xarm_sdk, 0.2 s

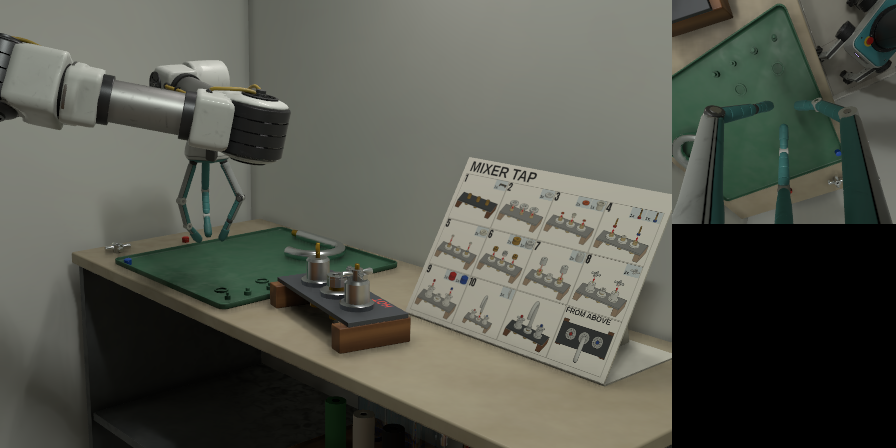R 482 -320 99, 0 -1 -100, -6 100 0, 37, tips 0 -25 199, 21 12 199, -22 12 199. Base. Camera -1182 -1190 571, 91 34 -24, 35 -94 1
arm.set_servo_cartesian([481.6, -319.6, 99.0, -179.7, -0.3, -176.7])
arm.set_gripper_position(179)
arm.move_thumb(0.0, -24.7, 199.3)
arm.move_index(21.3, 11.9, 199.5)
arm.move_middle(-21.9, 12.4, 199.3)
base.move(0.0, 0.0, 0.0)

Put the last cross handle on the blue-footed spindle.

arm.set_servo_cartesian([512.8, -254.6, 88.8, -179.7, -0.3, -175.7])
arm.set_gripper_position(177)
arm.move_index(21.0, 11.3, 198.9)
arm.move_middle(-22.6, 12.9, 199.2)
base.move(0.1, -0.1, 0.0)
